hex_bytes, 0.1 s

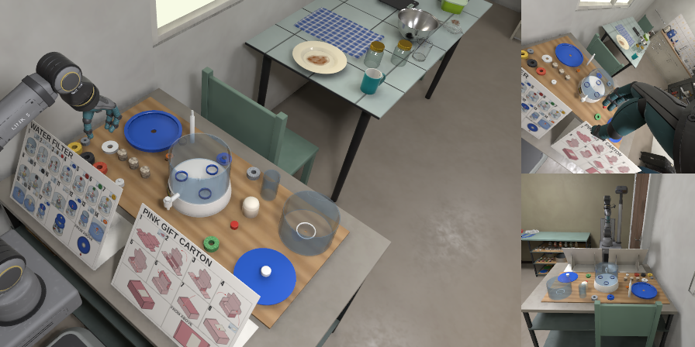R -284 781 778, -12 98 -15, 61 19 77, 39, tips 13 13 105, 20 65 106, 5 65 105. Base. Camera 1317, 9 75 66, 99 -11 0

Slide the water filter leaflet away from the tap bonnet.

9127D086A8718017FF9088068357F48007E87FA8007E47F3800800800
